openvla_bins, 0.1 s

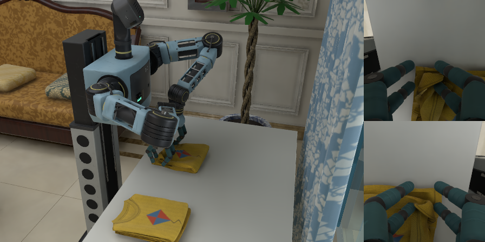R -88 152 1466, -13 86 50, -95 -25 19, 28, tips 19 -22 131, 19 22 131, -19 22 131, -19 -22 131. L -42 79 1604, -13 86 50, 95 25 -19, 27, tips 18 22 131, 19 -22 131, -19 -22 131, -19 23 131. Base. Camera 1623, 0 -88 -47

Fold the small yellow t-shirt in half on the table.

126 128 129 130 127 131 63 128 128 128 128 128 128 128 128 128 128 128 128 126 128 129 128 127 131 63 128 128 128 128 128 128 128 128 128 128 128 128 128 128 128
